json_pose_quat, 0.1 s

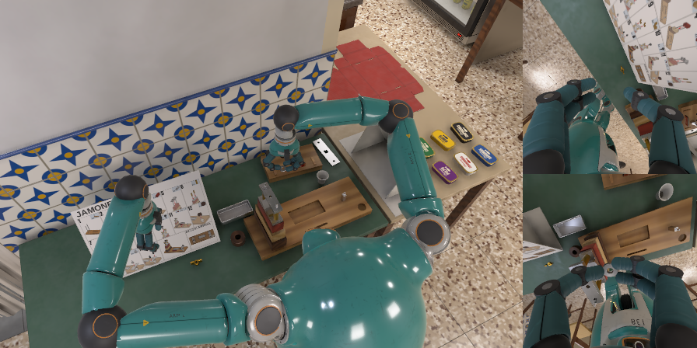R 434 -35 313, 0 0 -100, -26 -97 0, 11, tips 0 -16 130, 12 10 130, -12 15 131. L 356 401 343, 0 0 -100, 84 -54 0, 39, tips 0 28 145, 12 -28 146, -12 -28 146. Base. Camera -213 322 1336, 53 -23 -82, -41 -91 -1
{"right": {"position": [0.434, -0.035, 0.313], "rotation": [0.002, -0.991, 0.131, 0.000], "gripper": 0.011, "thumb": [0.000, -0.016, 0.130], "index": [0.012, 0.010, 0.130], "middle": [-0.012, 0.015, 0.131]}, "left": {"position": [0.356, 0.401, 0.343], "rotation": [0.001, -0.878, -0.478, -0.001], "gripper": 0.039, "thumb": [0.000, 0.028, 0.145], "index": [0.012, -0.028, 0.146], "middle": [-0.012, -0.028, 0.146]}, "base": [0.000, 0.000, 0.000]}

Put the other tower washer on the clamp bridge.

{"right": {"position": [0.416, -0.022, 0.314], "gripper": 0.000, "thumb": [0.000, -0.009, 0.126], "index": [0.012, 0.006, 0.128], "middle": [-0.012, 0.007, 0.126]}, "left": {"index": [0.012, -0.027, 0.146], "middle": [-0.012, -0.027, 0.146]}}
